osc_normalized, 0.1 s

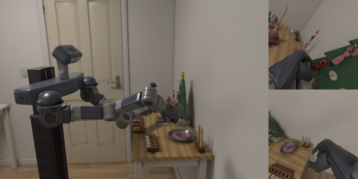R 652 -45 264, -14 55 -82, 97 25 1, 14, tips 15 26 124, 15 67 126, 7 43 75, -10 41 66, -22 39 59. L 650 613 108, 97 15 -21, 16 -99 0, 4, tips 15 -32 124, 16 -58 126, 7 -45 63, -10 -43 56, -22 -42 51. Base. Camera 720 -1040 664, -24 94 -24, 97 24 -2

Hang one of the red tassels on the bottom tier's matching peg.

[0.000, 0.000, 0.000, 0.000, 0.000, 0.000, 0.70, 0.000, 0.000, 0.000, 0.000, 0.000, 0.000, 0.000, 0.000, 0.000, 0.000, 0.000, 0.000, 0.000, 0.000, 0.000, 0.011, 0.005, -0.012, 0.000, 0.000, 0.000, 1.00, 0.000, 0.000, 0.000, 0.000, 0.000, 0.000, 0.000, 0.000, 0.000, 0.000, 0.000, 0.000, 0.000, 0.000, 0.000, 0.000, 0.000, 0.000]
